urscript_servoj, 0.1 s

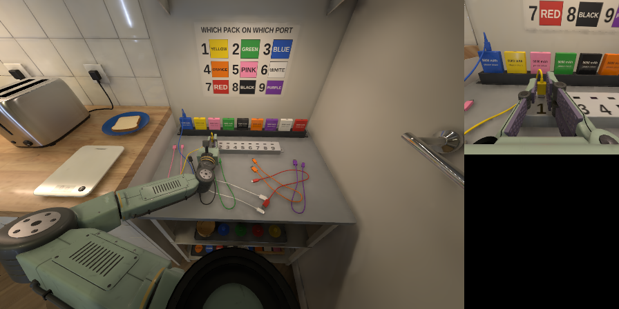R joints -79 92 114 129 25 -52 67, 805 99 64, 100 -2 -7, -2 -100 2, 16. Torso joints 593. Base. Head 1 45. Camera 238 1 526, 71 1 -70, 1 -100 0
servoj([-1.3834, 1.6064, 1.9843, 2.2525, 0.4291, -0.8992, 1.1717])
rq_move(221)
set_torso([0.593])
set_base([0.000, 0.000, 0.0000])
set_head([0.0099, 0.7775])

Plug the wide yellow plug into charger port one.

servoj([-1.3798, 1.5858, 2.0006, 2.2404, 0.4512, -0.8992, 1.1702])
rq_move(255)
set_base([0.000, 0.000, -0.0005])
set_head([0.0081, 0.7775])
